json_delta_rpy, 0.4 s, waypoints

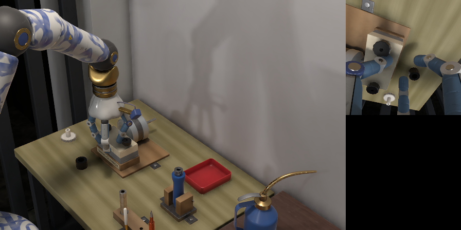R 488 191 90, 0 0 -100, -100 10 0, 39, tips 0 -28 147, 24 14 146, -23 14 146. Base. Camera -41 -891 950, 47 69 -55, 83 -56 0

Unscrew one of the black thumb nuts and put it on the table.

{"arm": {"position": {"x": 16.5, "y": -29.2, "z": 0.0}, "rotation": {"roll": 0.2, "pitch": -0.1, "yaw": -0.7}, "thumb": {"thumb_x": 0.0, "thumb_y": 0.7, "thumb_z": -0.3}, "index": {"index_x": 0.1, "index_y": 0.0, "index_z": 0.0}, "middle": {"middle_x": -0.3, "middle_y": 0.5, "middle_z": -0.1}}, "base": {"forward": -0.2, "left": -0.2, "turn_left": -0.1}}
